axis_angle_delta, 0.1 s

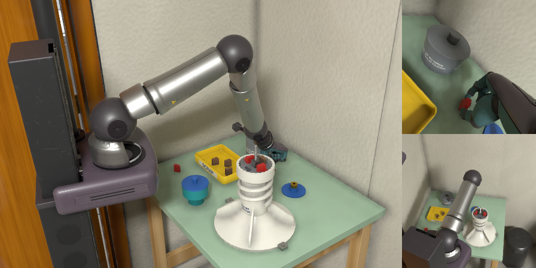R 598 208 672, 0 -1 -100, 87 50 -1, 10, tips 15 28 124, 17 61 126, 6 44 68, -9 40 60, -21 40 55. Base. Camera -4 -1044 1577, 24 84 -48, 96 -29 -4

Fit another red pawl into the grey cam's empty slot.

position: -0.8 -0.4 5.2; rotation: 0.37 0.64 -0.67 2.2; gripper: 0.0; thumb: 0.2 2.0 -0.6; index: 0.2 -2.1 -0.8; middle: 0.0 0.0 -0.3; ring: 0.0 0.0 -0.2; little: 0.0 0.0 -0.2
base: 0.0 0.0 0.0
